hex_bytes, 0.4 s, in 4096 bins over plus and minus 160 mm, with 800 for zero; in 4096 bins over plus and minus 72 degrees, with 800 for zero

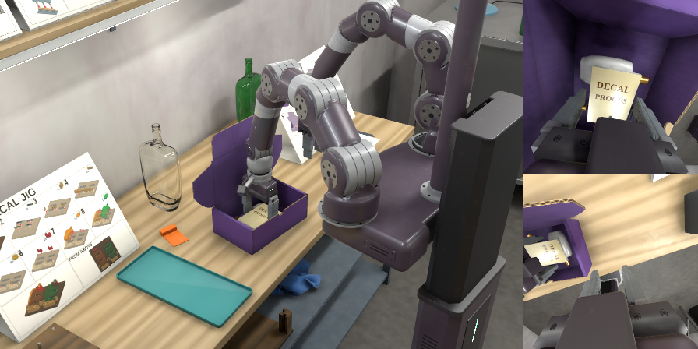R 146 922 1597, 0 100 0, 68 0 73, 41. L -14 1061 1469, -1 100 0, 74 0 -68, 87. Base. Camera 1882, 0 53 85, 100 1 0

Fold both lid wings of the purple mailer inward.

8008008008008008008FF7FB7FC700800800800135800800800
